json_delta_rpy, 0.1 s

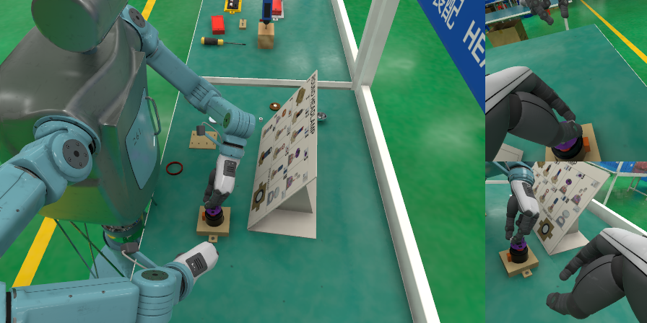R 301 -308 183, -27 40 -88, 83 56 0, 12, tips 16 28 124, 15 66 125, 6 43 74. L 307 -99 101, -45 -13 -88, -26 97 -1, 0, tips 16 -39 125, 16 -59 126, 7 -45 63. Base. Camera 414 -670 904, -2 67 -75, 100 4 1

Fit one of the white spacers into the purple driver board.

{"right": {"grip": 0.12}, "left": {"position": {"x": -0.1, "y": -0.4, "z": -3.8}}}
